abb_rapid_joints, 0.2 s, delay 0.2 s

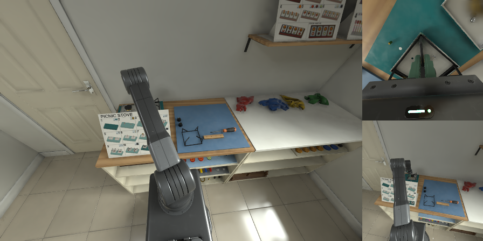R joints -21 68 42 0 70 60, 740 189 105, 0 0 -100, 64 77 0, 8. Torso joints 536. Base. Head -6 46. Camera -87 -7 759, 69 -8 -72, -11 -99 0
MoveAbsJ [-20.8,68.1,42.2,0.0,69.5,60.4], vmax, fine, tool0;
g_MoveTo 7.7;
Set_torso [535.8];
Set_base [0.0,0.0,0.0];
Set_head [-6.2,45.9];

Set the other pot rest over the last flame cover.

MoveAbsJ [-20.7,67.5,41.8,0.1,70.7,60.3], vmax, fine, tool0;
g_MoveTo 15.5;
Set_base [0.0,0.2,0.0];
